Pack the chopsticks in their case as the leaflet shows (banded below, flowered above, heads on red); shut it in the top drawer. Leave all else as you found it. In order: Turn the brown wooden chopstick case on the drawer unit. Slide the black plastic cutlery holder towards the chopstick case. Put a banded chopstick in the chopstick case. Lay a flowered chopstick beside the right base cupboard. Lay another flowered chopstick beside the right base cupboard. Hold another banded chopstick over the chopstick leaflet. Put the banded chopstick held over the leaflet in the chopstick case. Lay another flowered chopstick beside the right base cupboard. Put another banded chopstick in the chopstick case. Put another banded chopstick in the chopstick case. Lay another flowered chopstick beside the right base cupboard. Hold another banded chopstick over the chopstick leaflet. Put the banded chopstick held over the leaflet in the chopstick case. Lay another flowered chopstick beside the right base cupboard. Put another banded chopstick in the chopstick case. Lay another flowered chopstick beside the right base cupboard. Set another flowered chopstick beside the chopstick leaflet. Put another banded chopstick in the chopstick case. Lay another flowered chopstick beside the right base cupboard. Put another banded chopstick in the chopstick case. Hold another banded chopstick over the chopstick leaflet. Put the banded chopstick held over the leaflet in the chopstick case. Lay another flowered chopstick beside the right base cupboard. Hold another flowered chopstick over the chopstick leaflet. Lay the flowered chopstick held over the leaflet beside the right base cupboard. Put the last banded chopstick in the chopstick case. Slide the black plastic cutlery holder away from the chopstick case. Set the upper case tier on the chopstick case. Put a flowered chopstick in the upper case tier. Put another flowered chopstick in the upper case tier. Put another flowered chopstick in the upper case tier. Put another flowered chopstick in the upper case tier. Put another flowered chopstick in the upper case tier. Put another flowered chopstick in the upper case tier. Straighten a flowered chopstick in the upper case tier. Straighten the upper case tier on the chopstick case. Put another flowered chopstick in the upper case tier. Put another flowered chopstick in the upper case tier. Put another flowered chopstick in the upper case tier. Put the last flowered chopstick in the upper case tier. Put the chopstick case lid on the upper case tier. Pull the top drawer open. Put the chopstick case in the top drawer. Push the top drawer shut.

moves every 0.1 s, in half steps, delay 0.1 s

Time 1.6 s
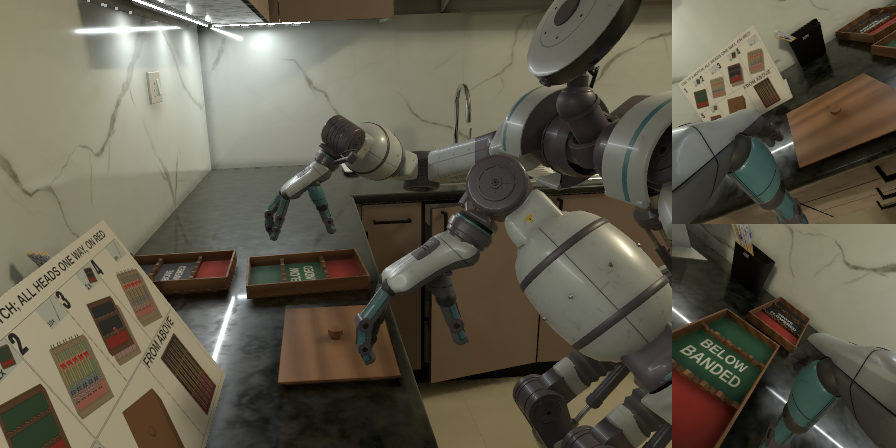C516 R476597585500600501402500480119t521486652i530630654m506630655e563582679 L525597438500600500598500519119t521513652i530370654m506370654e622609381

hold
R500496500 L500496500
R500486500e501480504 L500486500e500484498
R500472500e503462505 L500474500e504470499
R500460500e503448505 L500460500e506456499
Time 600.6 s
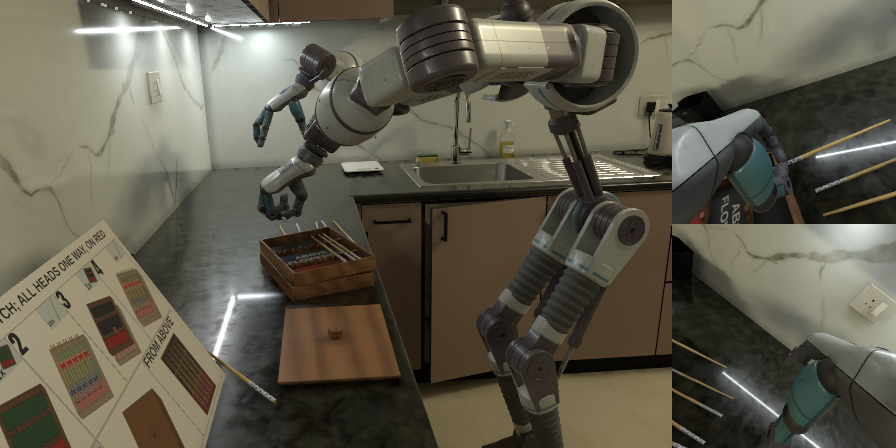C516 R460553674500600501402500482119t521486652i530630654m506630654e551531768 L465590587500598519595494530000t524452633i528432635m509445581e542495491

L558478418500492488500e566478435
L555482419501494487500e570482436
L555488419503494488500e574486438
L559500417503492488500e574496441
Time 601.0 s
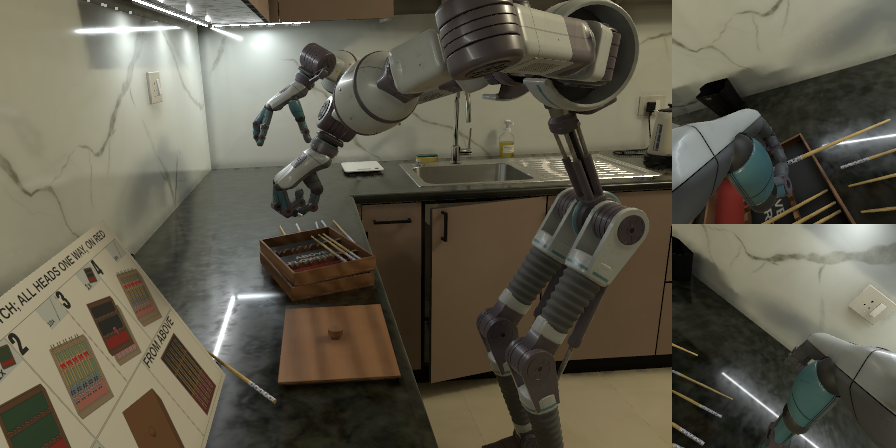C516 R460552674500600501402500482119t521486652i530630654m506630654e551530768 L477584571506598521593487535000t524452633i528432635m509445581e556490477

L557504415502492489500e581500441
L556510417504494491500e584504445
L555516419504494491500e583506449
L558530421505494489500e579514456
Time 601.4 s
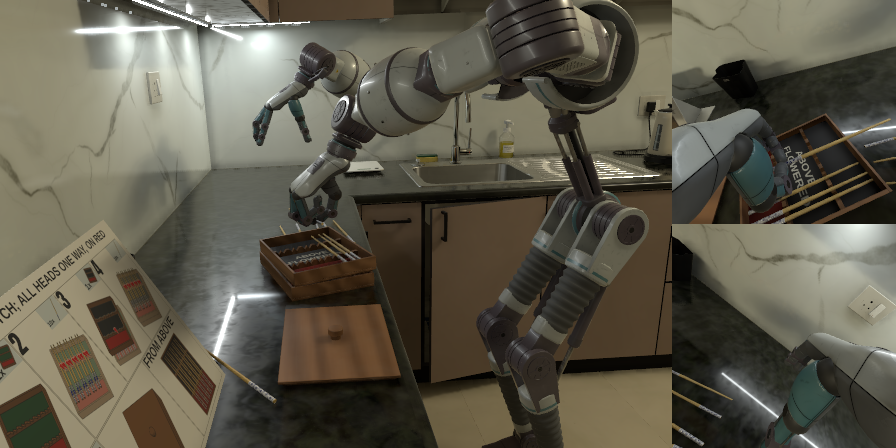C516 R460552674500600501402500482119t521486652i530630654m506630654e551530768 L489586554511596524590480539000t524452633i528432635m509445581e573490465

L547526428504494491500
L539526440504496493500
L525526466
L510522488
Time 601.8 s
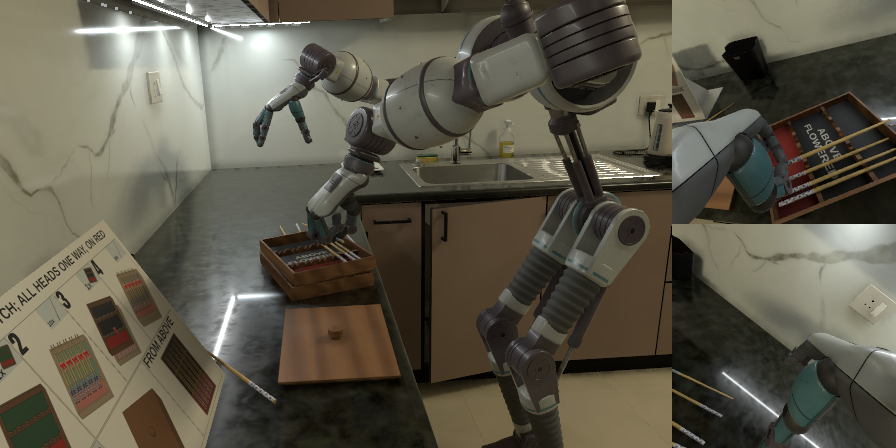C516 R460553674500600501402500482119t521486652i530630654m506630654e551531768 L499591540515595528587474542000t524452633i528432635m509445581e588493457

L500516500
L499510502498500499500
L499504502
L500502500
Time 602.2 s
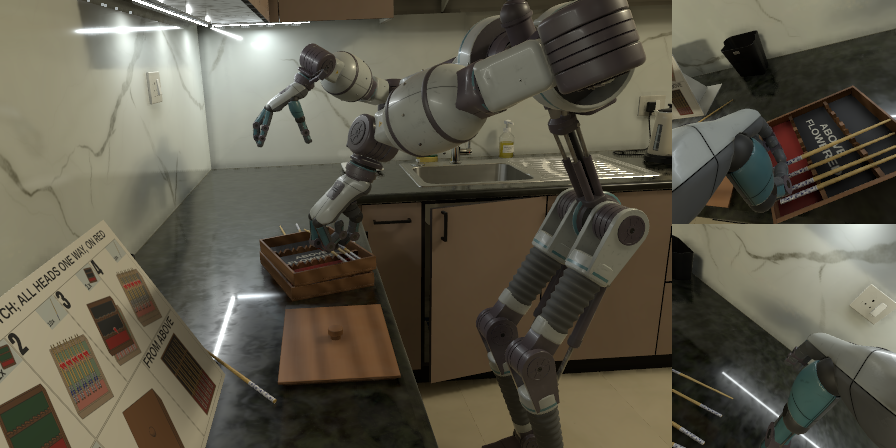C516 R460553674500600501402500482119t521486652i530630654m506630654e551531768 L499594540516595527587474542000t524452633i528432635m509445581e590495456

hold
hold
hold
L499522502502504501500
L500542504503506502500e494512501
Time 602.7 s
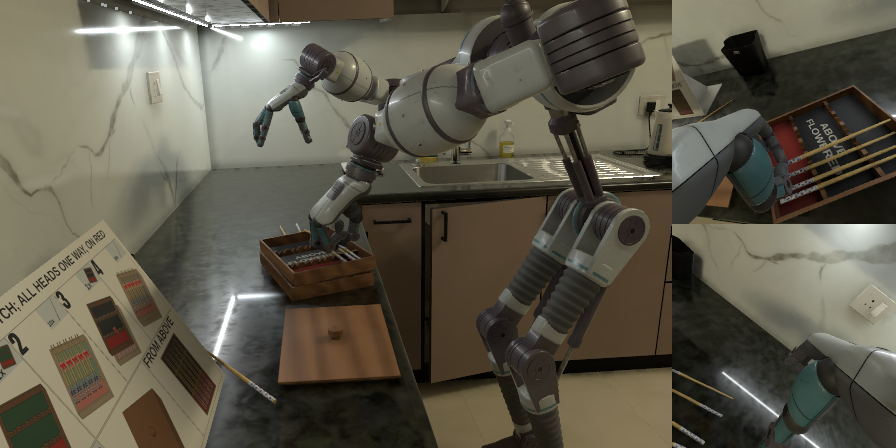C516 R460553674500600501402500482119t521486652i530630654m506630654e551531768 L499594539516595527587474542000t524452633i528432635m509445581e589495456

L500542504
L497524501
L500518500
L502512501
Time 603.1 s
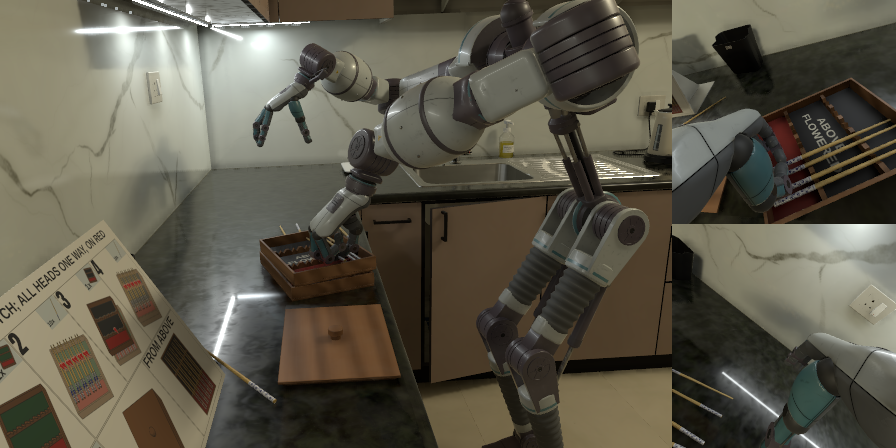C516 R460553674500600501402500482119t521486652i530630654m506630654e551531768 L499601540516595528588474539000t524452633i528432635m509445581e588498457

L500506500
hold
L500502500
hold
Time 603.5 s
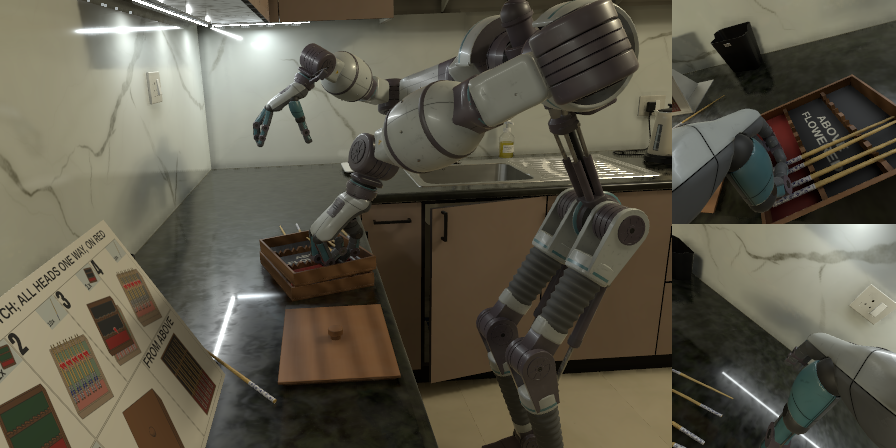C516 R460553674500600501402500482119t521486652i530630654m506630654e551531768 L499603540516595528588474539000t524452633i528432635m509445581e587499457

Lt501499500i500504498
hold
Li500502499
Lt499500500i500499500
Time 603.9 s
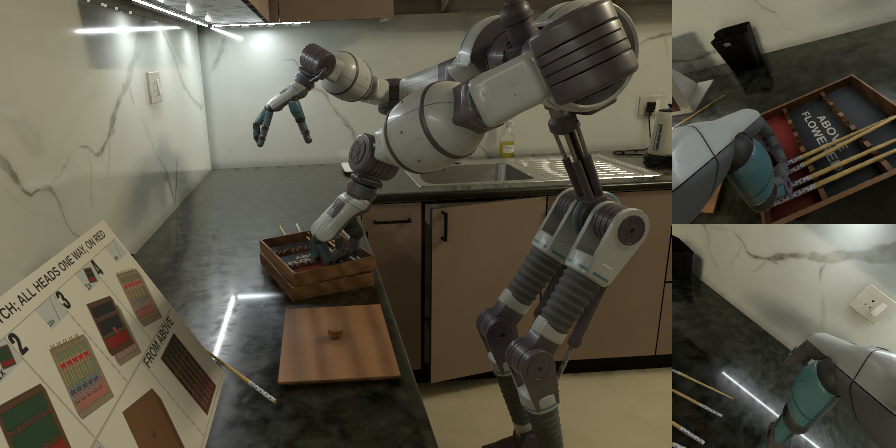C516 R460553674500600501402500482119t521486652i530630654m506630654e551531768 L499603540515595528588474539000t524452633i527432635m509445581e587499457

hold
Lt500501500i500498500
Lt500502500
Lt501503500i500498500
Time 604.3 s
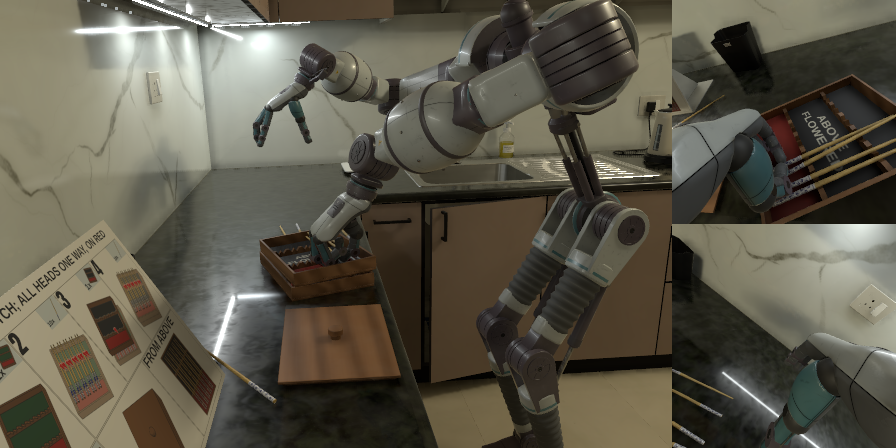C516 R460553674500600501402500482119t521486652i530630654m506630654e551531768 L499603540515595528588474539000t524452633i527431635m509445581e587499457

Lt500505500i499495500m500501504
Lm500500507
Lm500500507
Lm500500507
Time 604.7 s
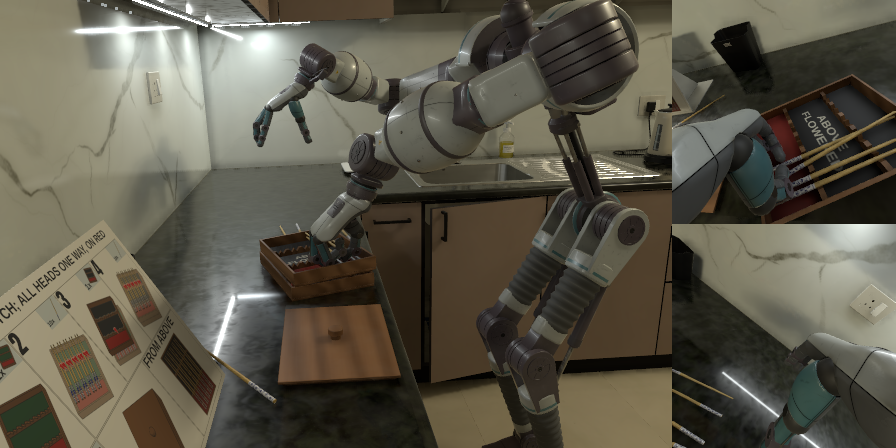C516 R460553674500600501402500482119t521486652i530630654m506630654e551531768 L499603540515595528588474539000t524457633i527426635m509446584e587499457

L500490500m500500505
L499476497m500500504
L498458499
L499446502e508476498
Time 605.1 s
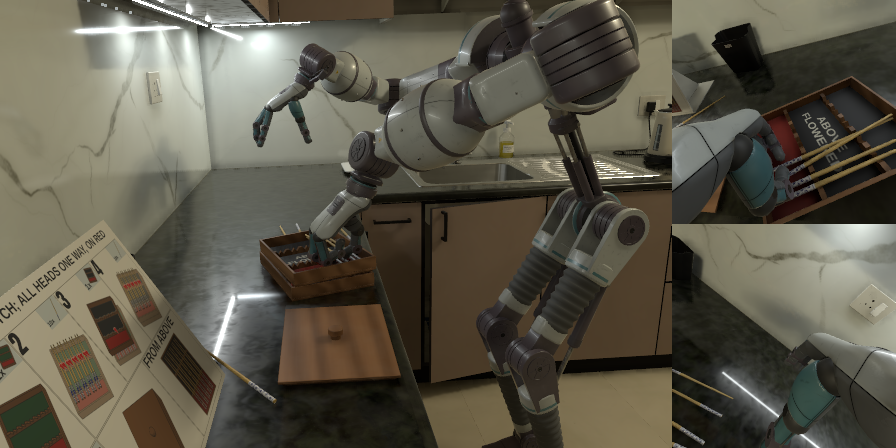C516 R460553674500600501402500482119t521486652i530630654m506630654e551531768 L499601540515595528588474539002t524458633i527425635m509445591e588498457

L490444527496504502500e482470510
L473450561489508502500e438472529
L460462588484510502500e400472552
L452472600483510504500e387472565
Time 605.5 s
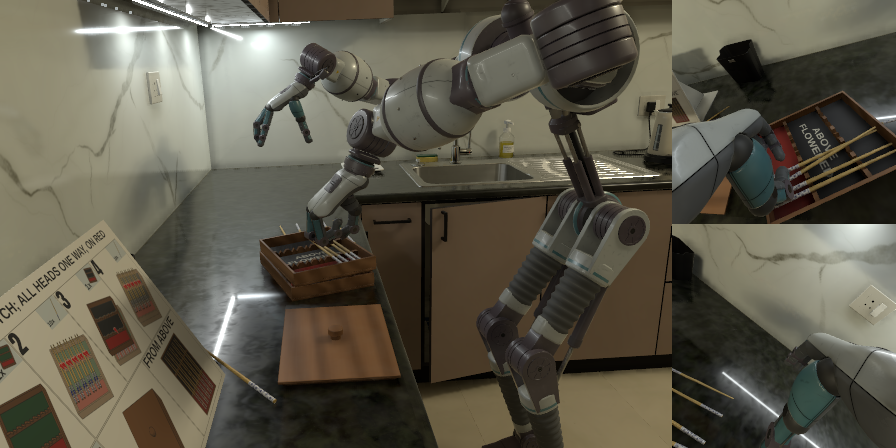C516 R460552674500600501402500482119t521486652i530630654m506630654e551531768 L497590545515596525589476538002t524458633i527425635m509445592e584493459

L454484601485510505500e389478571
L455490599487510506500e396486576
L456500598487510508500e399494582
L456512598487510508500e403502587
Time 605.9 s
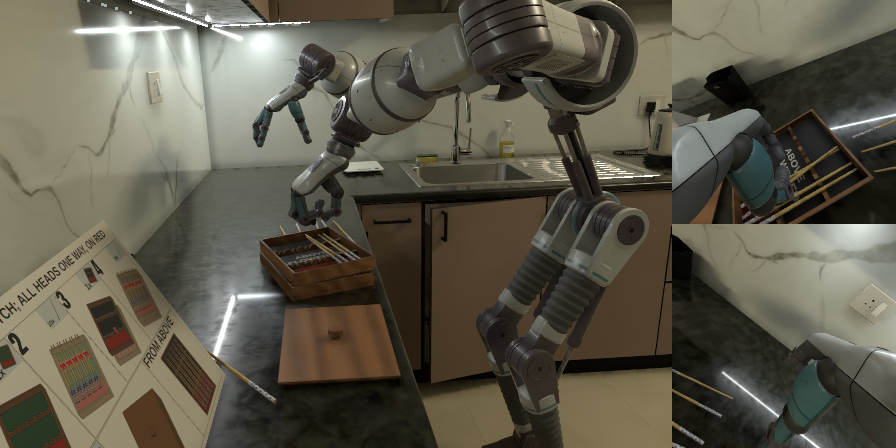C516 R460553674500600501402501482119t521486652i530630654m506630654e551530768 L487586565513598513593483534002t524458633i527425635m509445592e562488473

L457522596489510510500e411512585
L455526595491510511500e420516586
L460540591493508510500e428528582
L460540588495508511500e436530585
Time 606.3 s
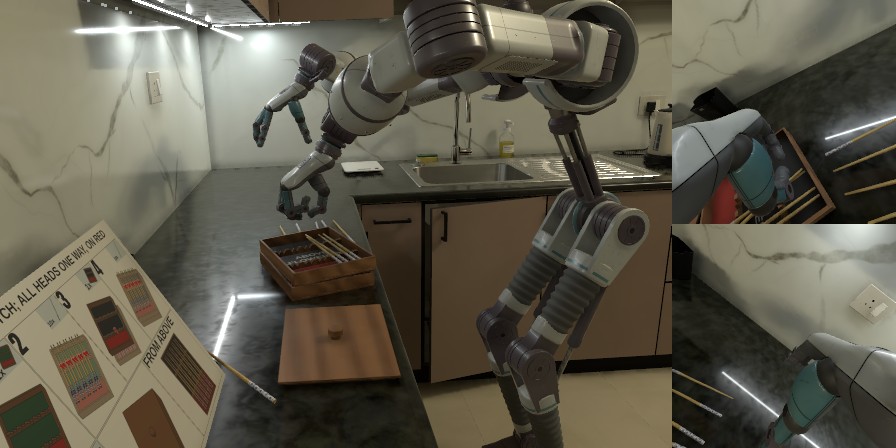C516 R460553674501600501402501482119t521486652i530630654m506630654e551531768 L478591585508600504596491528002t524458633i527425635m509445592e543490491

L467548576495508508500e447536575
L471540563496506509500e461532560
L481536545498504506500e473530542
L488526530500504504500e482522531
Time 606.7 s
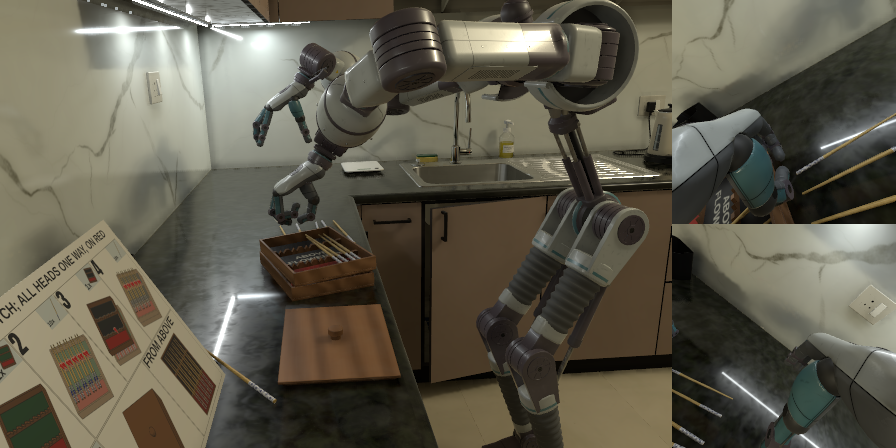C516 R460553674500600501402501482119t521486652i530630654m506630654e551531768 L470599601502600500597498523002t524458633i527425635m509445592e531496507

L491516518500502504500e490514520
L495510511e494508513
L498508506
hold
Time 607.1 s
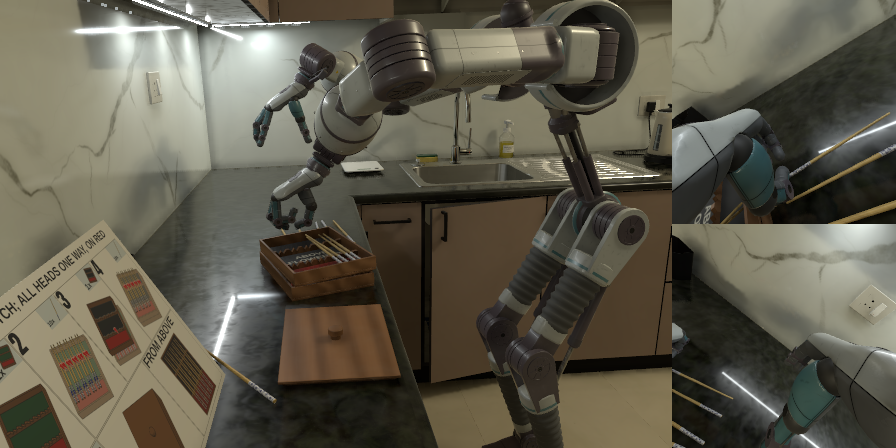C516 R460553674500600501402501482119t521486652i530630654m506630654e551531768 L468603606500600500598500522002t524458633i527425635m509445592e528499512

hold
hold
L497522498t501502500i500498500
L497542498500498500500
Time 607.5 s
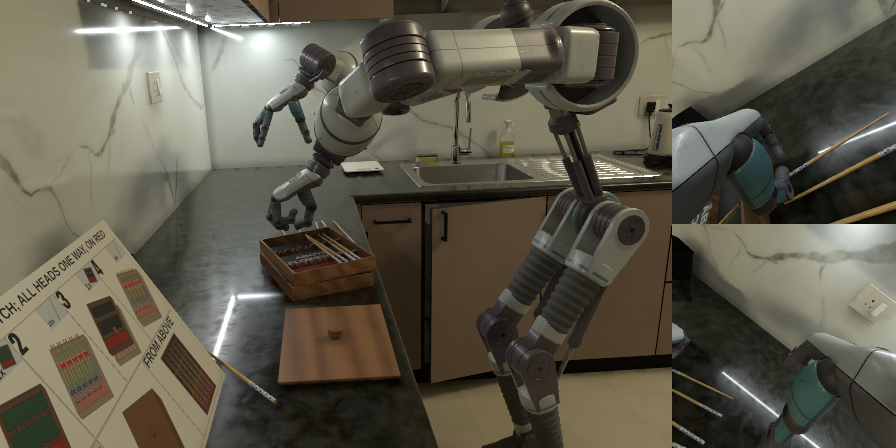C516 R460553674500600501402500482119t521486652i530630654m506630654e551531768 L468603606500600500598500522002t524458633i527425635m509445592e528500512

L497552498t500502500e495532511
L496540500e495524511
L497528501e497518508
L502520501502498501500e498514503
